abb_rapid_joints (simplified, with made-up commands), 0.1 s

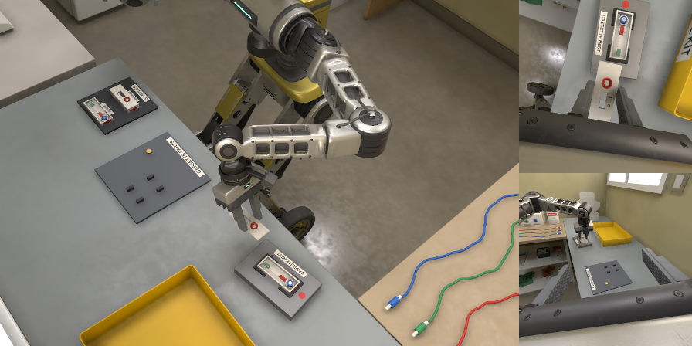R joints 42 40 0 131 -79 73 -22, 365 -111 329, 31 93 -19, 92 -25 28, 110. L joints 112 73 -111 106 -101 103 130, 394 443 103, -6 38 -92, 99 16 0, 35. Torso joints 318. Base. Camera 830 944 1141, -41 -45 -79, -81 59 8
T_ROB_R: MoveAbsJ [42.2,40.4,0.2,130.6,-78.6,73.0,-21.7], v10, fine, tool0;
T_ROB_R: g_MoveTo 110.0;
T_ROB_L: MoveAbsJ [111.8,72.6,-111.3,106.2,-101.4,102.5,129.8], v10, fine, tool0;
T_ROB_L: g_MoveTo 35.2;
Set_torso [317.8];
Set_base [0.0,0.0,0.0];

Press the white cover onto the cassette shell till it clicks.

T_ROB_R: MoveAbsJ [42.2,40.4,0.2,130.6,-78.7,73.0,-21.7], v10, fine, tool0;
T_ROB_L: MoveAbsJ [110.8,76.6,-111.1,100.0,-104.8,100.5,121.6], v300, fine, tool0;
T_ROB_L: g_MoveTo 0.2;
Set_base [-0.1,0.0,0.0];
